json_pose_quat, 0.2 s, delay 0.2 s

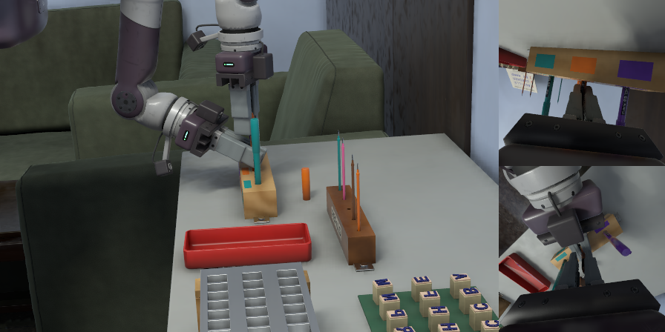R 437 -36 121, 0 0 -100, 61 79 0, 15. L 448 -41 68, 78 -46 -43, 50 86 0, 9. Base. Camera 165 -1286 466, 20 93 -31, 97 -23 -6
{"right": {"position": [0.437, -0.036, 0.121], "rotation": [0.002, 0.322, 0.947, 0.000], "gripper": 0.015}, "left": {"position": [0.448, -0.041, 0.068], "rotation": [0.517, 0.220, 0.815, -0.140], "gripper": 0.009}, "base": [0.000, 0.000, 0.000]}

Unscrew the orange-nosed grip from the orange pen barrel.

{"right": {"position": [0.452, -0.037, 0.120], "rotation": [0.001, 0.323, 0.947, -0.001]}, "left": {"position": [0.448, -0.040, 0.068], "rotation": [0.516, 0.220, 0.816, -0.140], "gripper": 0.000}}
